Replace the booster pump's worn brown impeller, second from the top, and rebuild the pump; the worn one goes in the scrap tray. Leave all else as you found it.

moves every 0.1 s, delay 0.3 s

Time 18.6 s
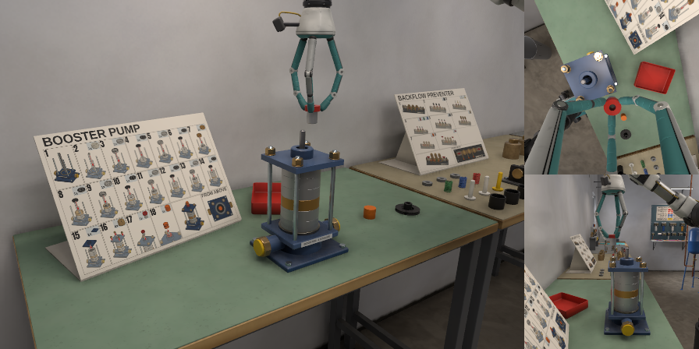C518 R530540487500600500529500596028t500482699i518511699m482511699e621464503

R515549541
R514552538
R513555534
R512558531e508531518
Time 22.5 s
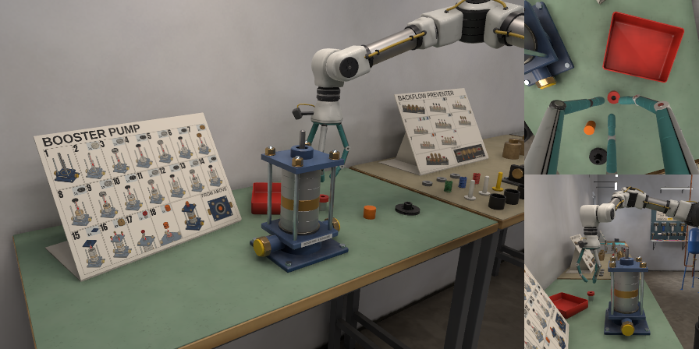C518 R544589523500600500532500595031t500478699i519511699m481511699e632489523

R484444462t500498501i503502501m498501501e486474479
R482449456500504500500t500499501e483474476
R480455451500504500500e480477474
R480464449500504500500e478480473
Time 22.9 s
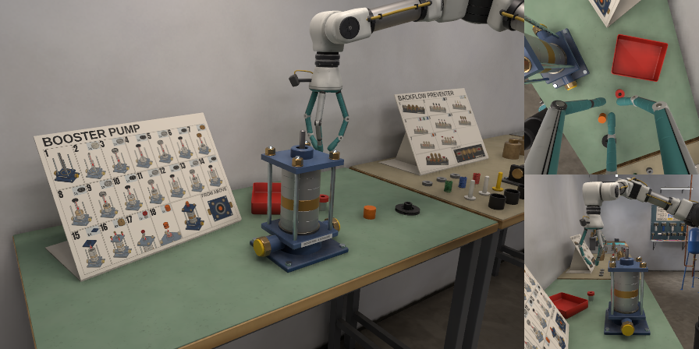C518 R540568515500600500536500593025t500481699i515509698m483510699e631478518

R479473449500503500500e477486474
R481483453500503500500
R483494460500504500500
R488504469
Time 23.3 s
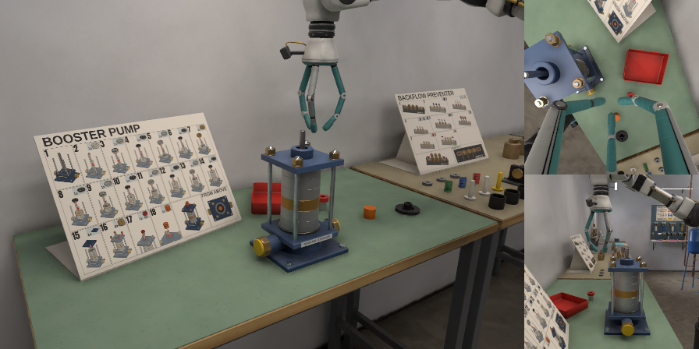C518 R534552500500600500541500591028t500480700i517510699m482510699e625469509

R491513478500503500500
R495514486
R498510493
hold
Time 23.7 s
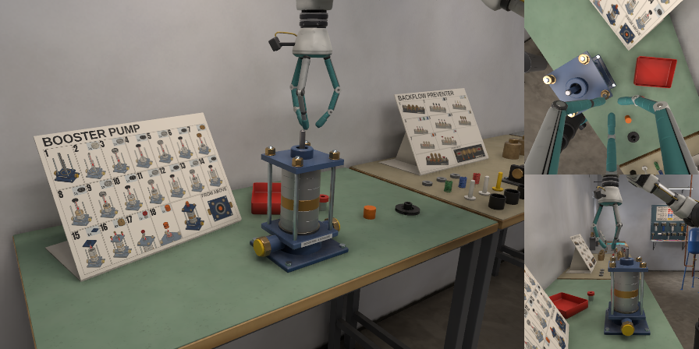C518 R528549486500600500544500590028t500480700i517510699m482510699e618466502

hold
hold
R499507499
R499514499
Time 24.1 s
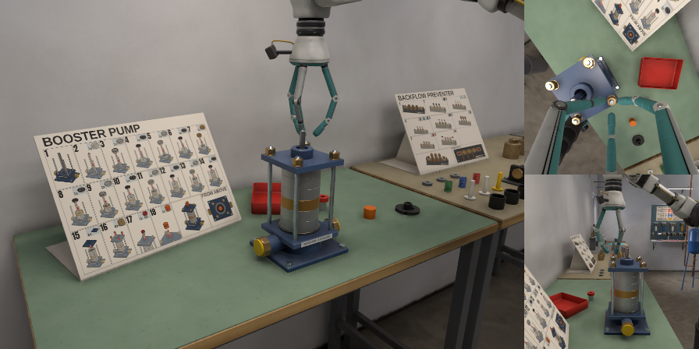C518 R527553483500600500546500589028t500480700i517510699m482510699e616468501

R499519499
R500518499
R500511498
hold
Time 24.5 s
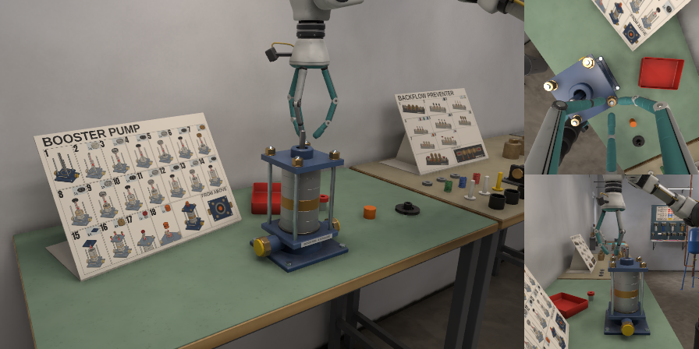C518 R526555483500600500546500589028t500480700i517510699m482510699e616469502

R500501498
Rt500503500i499499501m501499501
Rt500505500i497498501m503498501
Rt500505500i496497500m504498500
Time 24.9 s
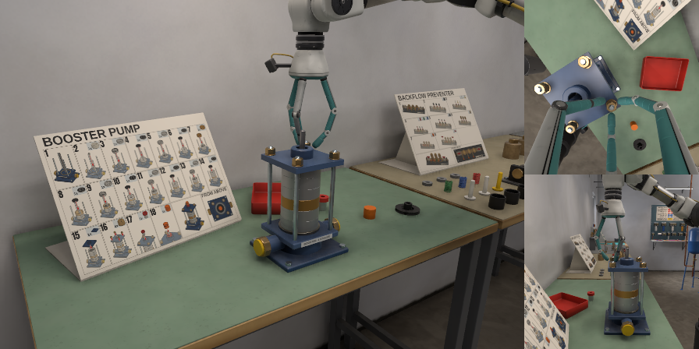C518 R526559483500600500546500589028t500480700i517510699m482510699e615471503

Rt500505500i495497500m505498500
Rt500502499i496498498m505498498
Rt500507497i491495496m511494496
Rt500508496i490494495m511493495
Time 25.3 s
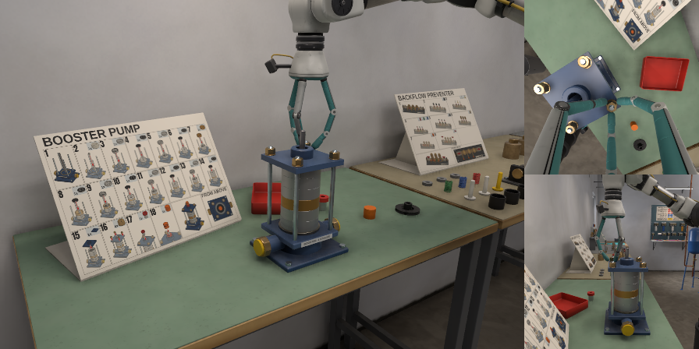C518 R526560483500600500546500589022t500484700i515509700m484509700e615471503

Rt500510497i488493496m511493496
Rt500510497i487492496m512493496
Rt500511497i486491495m513492495
Rt500512496
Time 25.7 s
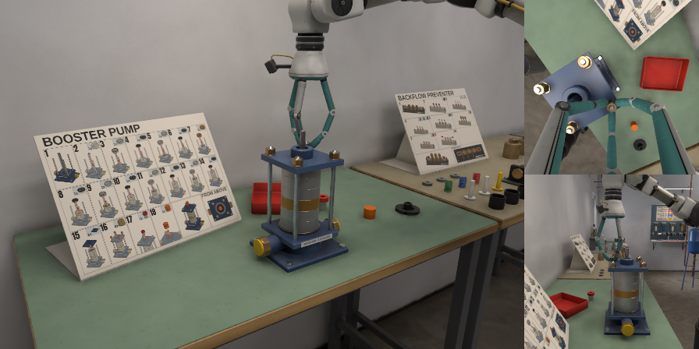C518 R526560483500600500546500589014t500487699i512507699m489507698e615471503

Rm513492495
hold
R500498498500492500500e499501500
R500498498500477500500
R500498498500459500500
R500498499500444500500e499518511
R500498499500434500500
R500498499500429500500e500520511
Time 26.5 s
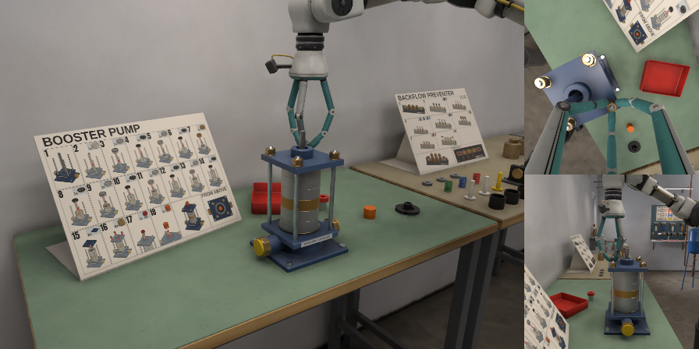C518 R526560483500600500532500595014t500487698i512507699m488507698e615471503

R500498498500427500500i487489494m514492494
R500498498500427500500e497519508
R500499498500427500500i486489494m516492494
R500498498500427500500t500511496i487489494m515492494e498516506
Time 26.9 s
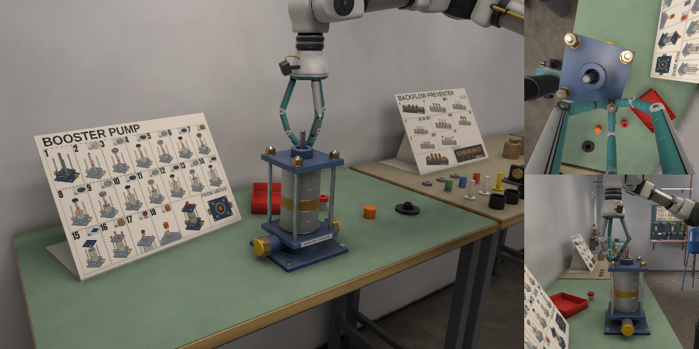C518 R526560483500600500459500591014t500487699i511507699m488507698e615477507

R500498498500427500500i486489494m516492494
R500498498500427500500t500514496i483488493m518490493
R500498498500427500500t500514495i482487492m519489492e498517505
R500498498500427500500t500515494i481486491m520489491
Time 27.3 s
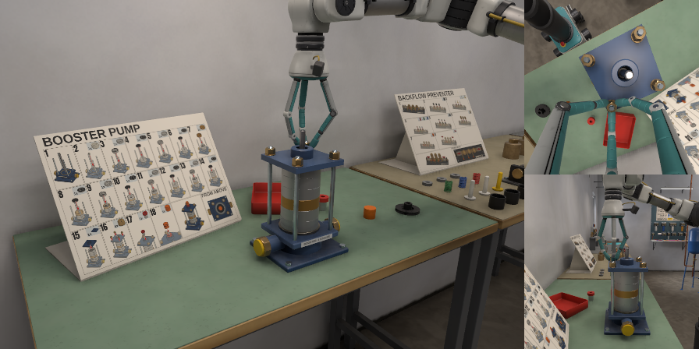C518 R526560483500600500404500529014t500487698i512507699m489507698e614483510

R500498498500427500500t500516494i481486491m521489491e498514503
R500498498500427500500
R500498498500427500500e499512502
R500498498501427500500t500514495i483487492m519490492
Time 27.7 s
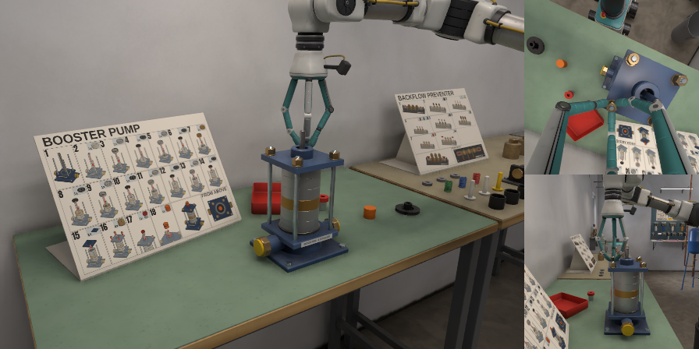C518 R526559483500600500415500447014t500487698i511507699m489507698e614489512

R500498498501427500500t500511497i487490494m514492494
R500498498500427500500t500512496i485488493m517491493e497512501
R500498498500428500500i486489494m516492494
R500498499500428500500t500511496i487490494m514493494e499508501
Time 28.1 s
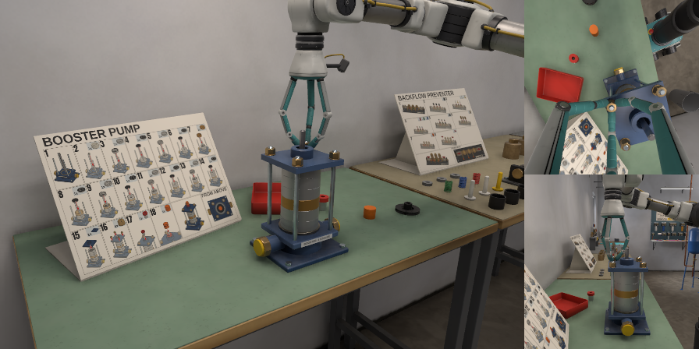C518 R526559483500600500483500401014t500487698i511507699m489507698e613493513

R500499498500427501500
R500498498500427500500
R500498499500427500500e499510501
R500498499500427500500t500512496i485490494m515492494
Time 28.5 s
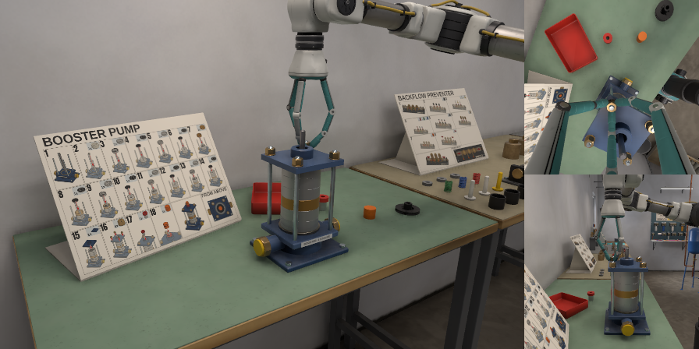C518 R526559483500600500562500422014t500487699i512506699m489507698e612497513

R500498499500446501500t500506498i493495497m508496497
R500498498500481501500t500499500i500499500m500499500
R500499498500519500500i501500500m499500500e501496500
R500499498500547500500t500498500i502500500m499501500
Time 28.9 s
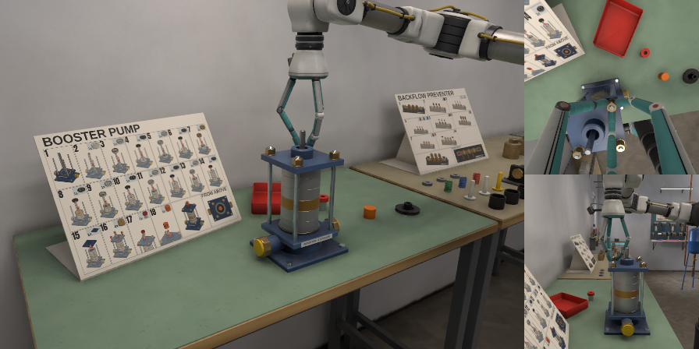C518 R526559483500600500600500495014t500486699i512506699m489507698e612500513

R500499499500562499500t500498500i501501500m498501500
R500499499500569500500t500497500i502502500m498501500e501491499
R500499499500571500500
R500499498501572500500
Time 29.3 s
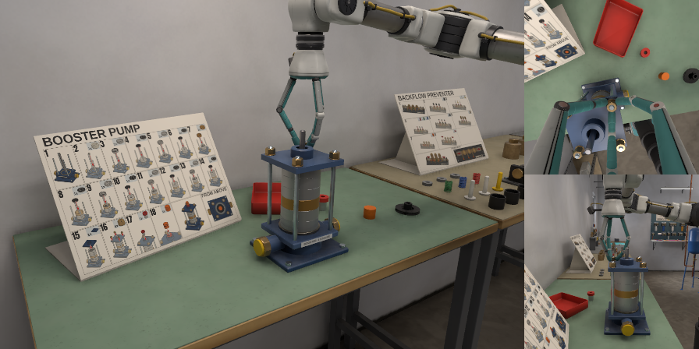C518 R526559483500600500597500475019t500484699i515507699m487508699e612500513

R500499498500571499500i501501500m499500500e500492498
R500499498500571499500t500499500m498501500
R500499498500571500500i501501500e501489498
R500499499500572500500m498501501
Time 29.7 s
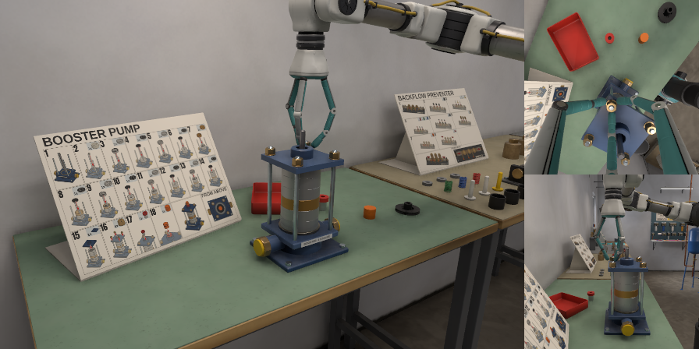C518 R526559483500600500548500412023t500482699i516509700m485509699e613497513

R500499498500572500500t500499501e503488498
R500500499500572500500
R499499499500571500500e500487496
R500499498500571500500
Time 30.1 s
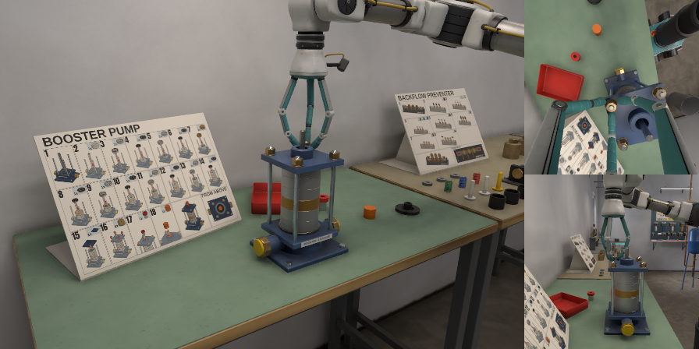C518 R526559483500600500467500405026t500481699i517510700m483510699e613493513

R500499498500571500500e502486496
R500499499500572500500
R500499499500572500500
R500499498500571500500e501485494
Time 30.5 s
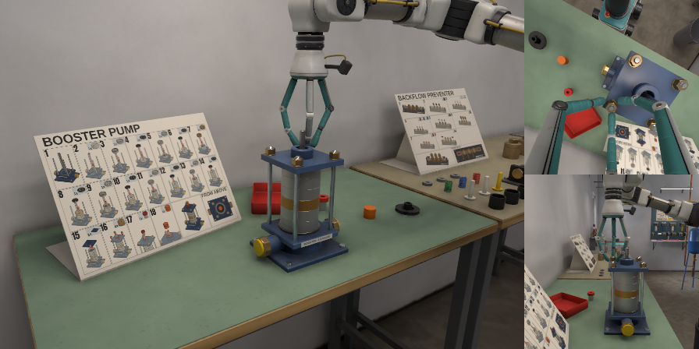C518 R526559483500600500408500460027t500480700i517510700m483510700e614489512

R500499498500571500500
R500498499500571500500e501482492
R500499499500572500500
R500499499500572500500e501482491
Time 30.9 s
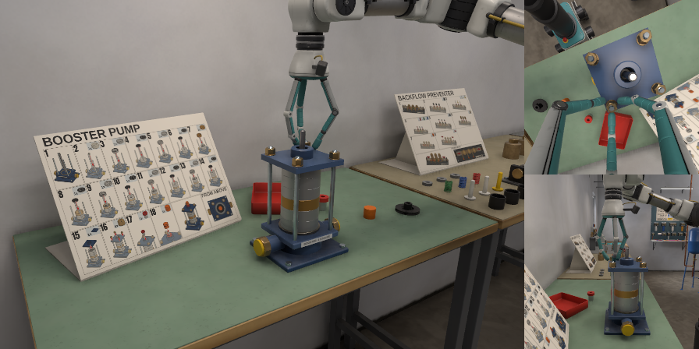C518 R526559483500600500409500541027t500480700i517510700m483510700e614484510

R500499499500571500500
R500499498500571500500
R500499498500563500500t500506500i495498500m505497500e500483489
R500499499500550500500
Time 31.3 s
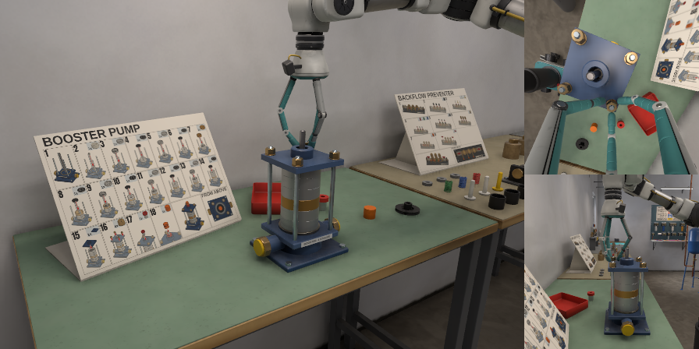C518 R526559483500600500469500595027t500480700i517510700m483510700e615478507

R500499499500533500500t500506500i495498500m505497500
R500499498t500503499i497498499m503498499
Rt500509497i490494496m510494496
Rt500515494i482490492m518489492
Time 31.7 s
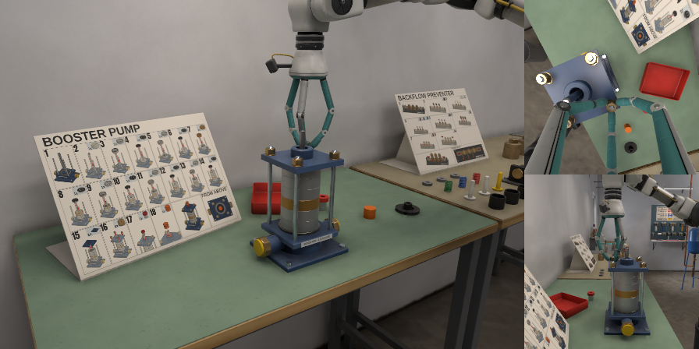C518 R526559483500600500537500593018t500485700i513508700m487508700e615472504

Rt500516493i480489491m519488491
Rt500516494i479488491m520488491
R500498499500498500500t500516494m521487491
R500498499500485500500i479488491
R500498499500469500500
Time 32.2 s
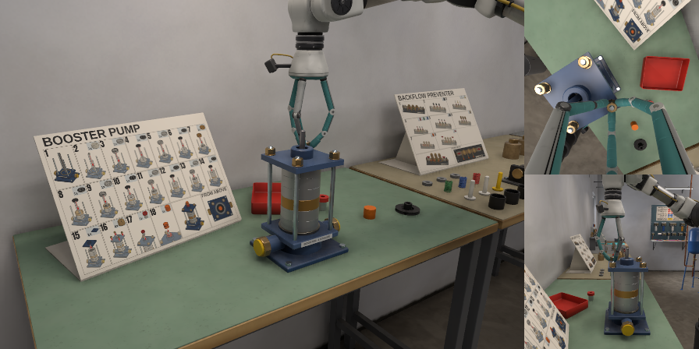C518 R526559483500600500546500589014t500487698i512507699m489507699e615471503

R500498499500450500500e499515509
R500498498500438501500
R500498498500431501500t500513495i483489492m518491492
R500498498500428501500t500511497i487491495m515493494e500520511
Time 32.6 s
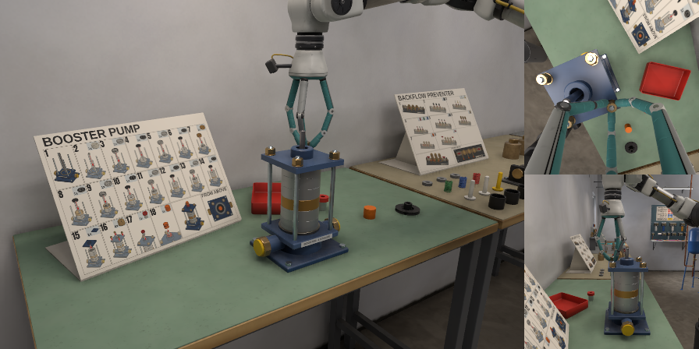C518 R526559483500600500526500596014t500487698i511507699m488506699e615472504

R500498499500427500500m516493494
R500498498501427500500
R500498498501427500500t500512496i485489494m517492493e497517506
R500498498500427500500t500511496i486490494m515492494
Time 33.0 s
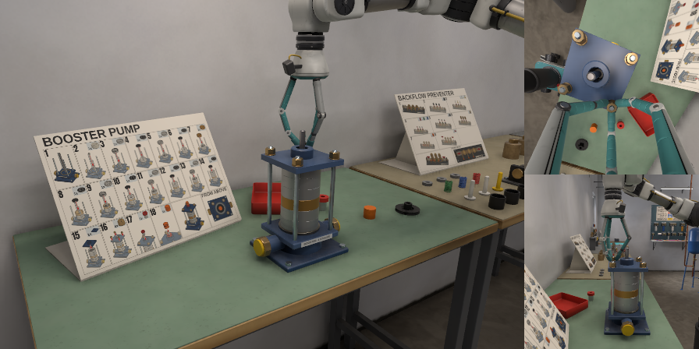C518 R526559483500600500450500586014t500487699i511508699m488506699e615479508

R500498498500427500500
R500499498500427500500t500513496i484489493m518491493e498516505
R500498498500427500500t500515495i482488492m520490492
R500498498500427500500t500513496i484489493m518492493
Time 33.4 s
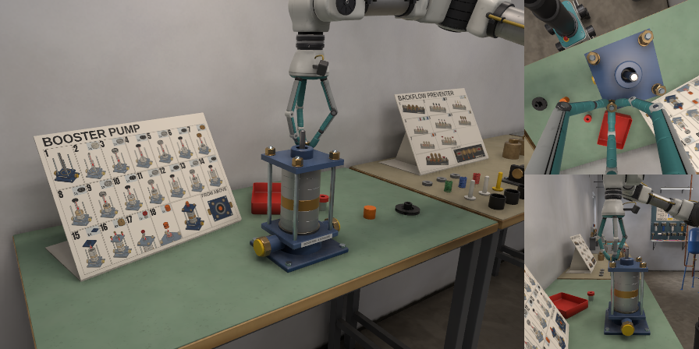C518 R526559483500600500402500519014t500487699i511507699m488507699e614484510

R500498498500427500500t500514495i482488492m520490492e497515503
R500498498500427500500t500513496i485489493m518492493
R500498498501427500500t500514495i483488492m519491492e498512503
R500498498501427500500i482488492m520490492
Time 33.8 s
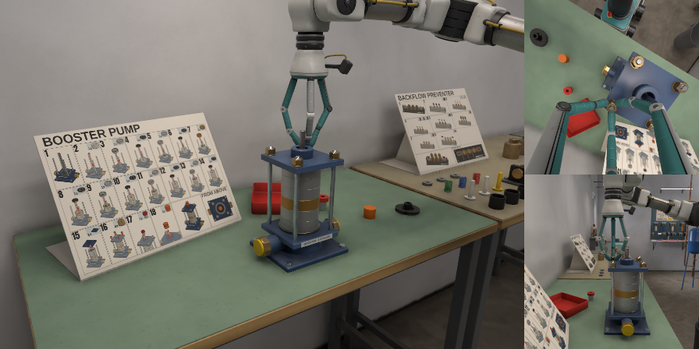C518 R526559483500600500421500439014t500487699i511507699m488507699e614490512

R500498498500427500500e498509501
R500499498500427500500t500516494i480486490m522489490
R500498498500427500500
R500498498500427500500e498512501
